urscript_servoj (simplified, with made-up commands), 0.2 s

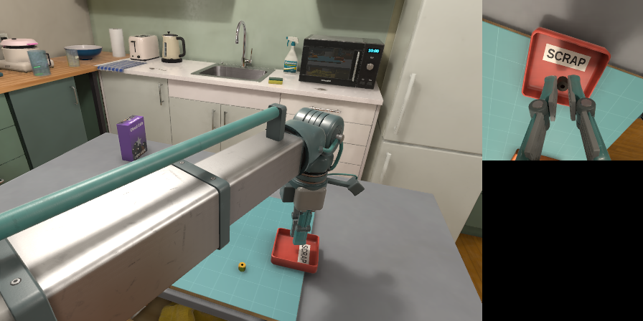R joints 22 91 142 142 0 -91 -134, 741 -275 857, 0 0 -100, -92 -38 0, 12. Torso joints 585. Camera 258 -292 1271, 85 26 -47, 31 -95 4
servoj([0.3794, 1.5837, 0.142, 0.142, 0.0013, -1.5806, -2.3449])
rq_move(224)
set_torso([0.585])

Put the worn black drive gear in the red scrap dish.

servoj([0.3795, 1.5797, 0.142, 0.142, 0.0015, -1.5766, -2.3450])
rq_move(255)
